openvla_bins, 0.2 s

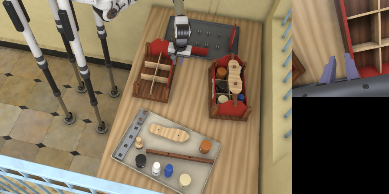R 166 -181 1471, 0 53 85, -97 -19 12, 20. Base. Camera 1279, 0 -52 -85

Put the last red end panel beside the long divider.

162 101 130 128 128 128 46 128 128 128
